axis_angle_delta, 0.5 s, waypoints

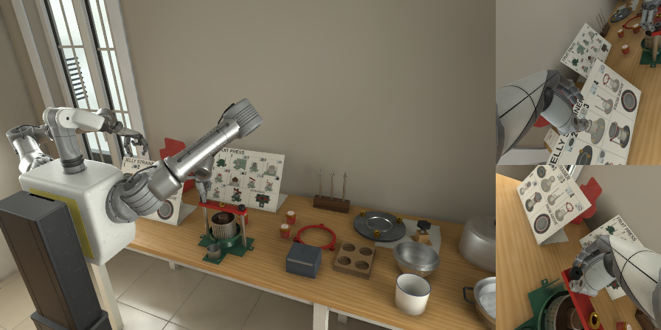R 519 -129 222, 0 -2 -100, 78 62 -1, 28, tips 15 29 134, 26 73 135, 6 73 136, -11 44 71. L 605 309 343, 0 0 -100, -78 63 0, 42, tips 14 -22 134, 25 -80 135, 7 -80 135, -11 -43 71. Base. Camera -560 -940 995, 80 43 -43, 44 -89 -6

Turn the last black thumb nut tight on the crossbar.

right position: 0.1 0.1 0.1; rotation: 0.66 0.30 -0.68 1.5; gripper: 0.5; thumb: 0.4 3.6 -1.5; index: -0.2 -1.8 -0.6; middle: 0.0 -1.7 -0.8; ring: 0.0 0.0 -0.3
left position: 0.0 0.1 0.0; gripper: 4.2; thumb: 0.0 0.1 0.0; middle: 0.0 0.0 0.0; ring: 0.0 -0.1 0.0
base: 0.0 0.0 0.0
